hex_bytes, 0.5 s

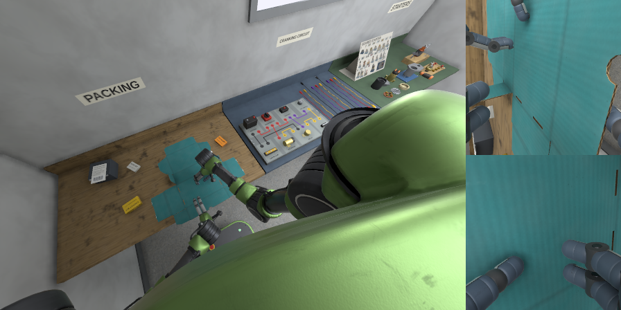R -189 888 332, -47 84 -27, -73 -54 -42, 32, tips 0 -26 146, 12 24 146, -12 24 147. L -175 871 178, -44 50 75, 25 86 -44, 94, tips 0 57 145, 12 -54 147, -12 -54 147. Base. Camera 920, 0 87 50, 100 0 0

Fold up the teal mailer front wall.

8008008008008008009418008008008008008008008008007FA55982780080080056F8007DC811800800800800800800800800800
